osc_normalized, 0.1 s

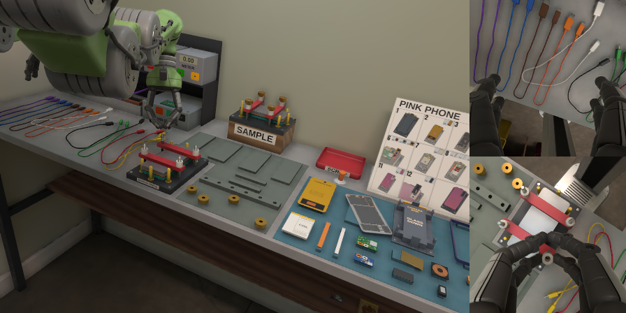R 529 53 118, -29 -25 -92, -67 75 0, 0, tips 18 -6 146, 18 7 146, -18 14 147, -18 -15 147. L 496 481 145, 0 0 -100, 50 -87 0, 126, tips 18 74 147, 18 -74 147, -18 -74 147, -18 74 147. Base. Camera -122 -545 498, 77 43 -46, 54 -84 11

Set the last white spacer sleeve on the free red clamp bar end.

[0.004, 0.004, -0.007, 0.000, 0.000, 0.000, 1.00, 0.000, 0.000, 0.000, 0.000, 0.000, 0.000, 0.000, 0.000, 0.000, 0.000, 0.000, 0.000, 0.000, 0.000, 0.000, 0.000, 0.000, 0.000, -1.00, 0.000, 0.000, 0.000, 0.000, 0.000, 0.000, 0.000, 0.000, 0.000, 0.000, 0.000, 0.000, 0.000, 0.000, 0.000]
